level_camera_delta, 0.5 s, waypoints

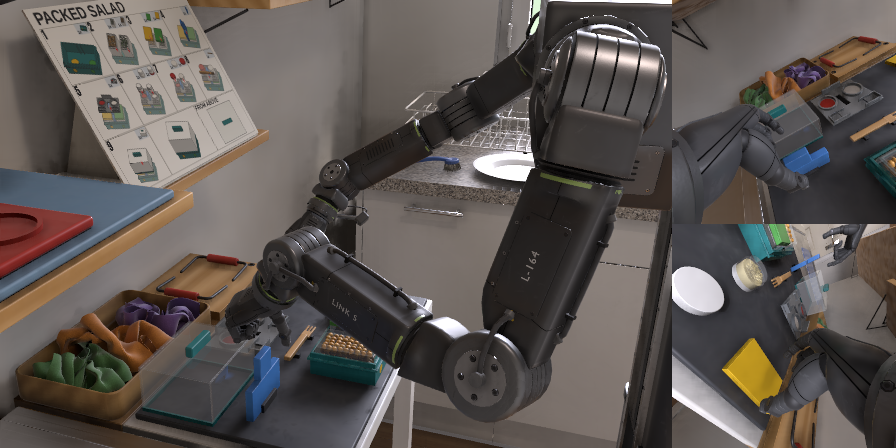R -78 629 1343, -40 91 13, -32 -1 -95, 44, tips 13 1 105, 13 78 105, 6 37 63, -8 34 55, -18 33 50. L -107 553 945, 15 95 27, 94 -6 -32, 44, tips 13 -1 105, 12 -77 105, 5 -37 62, -8 -34 55, -18 -33 50. Base. Camera 684, 0 37 93, 100 -1 0

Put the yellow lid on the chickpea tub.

R500530500501500500499t500500500i500500500m500500499r500500500l500500500 L500500500500500500501t500500500i500500500m500500500r500500500l500500499
